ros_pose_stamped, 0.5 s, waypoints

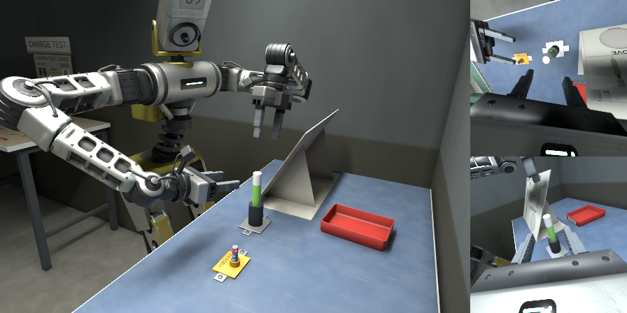R 383 -175 171, 26 95 -15, 96 -26 -2, 58. L 410 -36 266, 2 -24 -97, 24 94 -22, 58. Base. Camera 830 -745 489, -56 76 -33, 80 60 2
right_pose: {position: {x: 0.3830, y: -0.1753, z: 0.1714}, orientation: {x: -0.607, y: -0.457, z: -0.512, w: 0.400}}
right_gripper: {position: 0.0575}
left_pose: {position: {x: 0.4103, y: -0.0359, z: 0.2658}, orientation: {x: 0.119, y: 0.986, z: -0.117, w: 0.023}}
left_gripper: {position: 0.0584}
base: {forward: 0.0000, left: 0.0000, turn_left: 0.000}

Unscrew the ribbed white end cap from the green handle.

right_pose: {position: {x: 0.3956, y: -0.1317, z: 0.1293}, orientation: {x: -0.562, y: -0.488, z: -0.503, w: 0.439}}
left_pose: {position: {x: 0.4054, y: -0.0611, z: 0.2227}, orientation: {x: 0.427, y: 0.904, z: -0.024, w: 0.005}}
base: {forward: -0.0002, left: 0.0000, turn_left: 0.000}
